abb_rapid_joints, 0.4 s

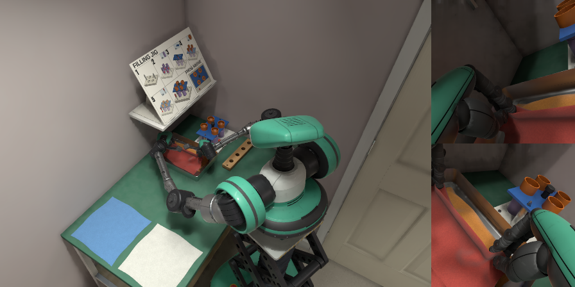R joints 89 12 -100 91 36 -95 128, 554 13 68, 27 7 -96, 75 -65 16, 0, tips 14 39 124, 26 49 125, 5 50 125, -10 43 56, -22 42 51. L joints 58 19 -37 54 84 -40 -46, 719 82 66, 30 -37 -88, -67 58 -47, 0, tips 11 -46 120, 24 -46 124, 5 -60 123, -10 -43 56, -22 -42 51. Torso joints 240. Base. Camera -395 659 1273, 56 -44 -70, -61 -79 1
T_ROB_R: MoveAbsJ [88.5,12.3,-100.3,91.2,35.7,-94.6,128.1], vmax, fine, tool0;
T_ROB_R: g_MoveTo 0.0;
T_ROB_R: Set_thumb [14.1,39.1,124.1];
T_ROB_R: Set_index [26.2,48.9,125.3];
T_ROB_R: Set_middle [5.2,50.1,125.5];
T_ROB_R: Set_ring [-9.9,42.9,55.8];
T_ROB_R: Set_little [-21.9,41.9,50.7];
T_ROB_L: MoveAbsJ [58.1,18.7,-37.4,53.8,83.5,-39.5,-45.8], vmax, fine, tool0;
T_ROB_L: g_MoveTo 0.0;
T_ROB_L: Set_thumb [11.0,-46.5,120.4];
T_ROB_L: Set_index [24.0,-46.0,124.2];
T_ROB_L: Set_middle [5.5,-59.8,122.8];
T_ROB_L: Set_ring [-9.7,-42.9,55.7];
T_ROB_L: Set_little [-22.0,-41.6,50.8];
Set_torso [240.1];
Set_base [0.0,0.0,0.0];

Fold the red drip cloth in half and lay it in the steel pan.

T_ROB_R: MoveAbsJ [87.6,15.6,-101.1,92.3,34.2,-92.2,127.4], vmax, fine, tool0;
T_ROB_R: Set_thumb [18.2,68.6,109.8];
T_ROB_R: Set_index [19.1,34.4,118.3];
T_ROB_R: Set_middle [4.5,35.6,117.3];
T_ROB_R: Set_ring [-10.0,43.2,55.8];
T_ROB_R: Set_little [-21.5,41.9,50.6];
T_ROB_L: MoveAbsJ [59.5,14.5,-37.5,48.2,83.5,-37.6,-48.7], vmax, fine, tool0;
T_ROB_L: Set_thumb [17.6,-63.1,112.1];
T_ROB_L: Set_index [18.2,-33.2,117.6];
T_ROB_L: Set_middle [5.3,-52.9,119.7];
T_ROB_L: Set_ring [-9.8,-43.2,55.6];
T_ROB_L: Set_little [-21.4,-40.8,51.3];
Set_base [0.0,0.1,0.0];
